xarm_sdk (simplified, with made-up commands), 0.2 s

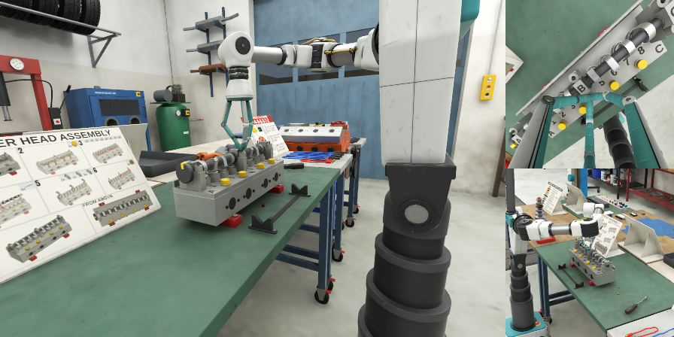R 474 -124 971, 1 0 -100, -92 -39 -1, 0, tips 0 -4 197, 6 2 198, -5 2 198. Base. Camera 21 511 1083, 53 -82 -23, -84 -54 -4
arm.set_servo_cartesian([474.1, -124.3, 970.9, -179.6, 0.1, -67.2])
arm.set_gripper_position(0)
arm.move_thumb(0.0, -4.5, 197.4)
arm.move_index(5.8, 2.5, 197.7)
arm.move_middle(-4.9, 2.4, 197.9)
base.move(0.0, 0.0, 0.0)

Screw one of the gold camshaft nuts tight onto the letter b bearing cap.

arm.set_servo_cartesian([473.3, -124.5, 966.9, -179.7, -0.1, -104.2])
arm.move_thumb(0.0, -4.0, 197.9)
arm.move_index(1.8, 1.0, 196.7)
arm.move_middle(-0.9, 0.9, 196.9)
base.move(0.1, -0.1, 0.0)
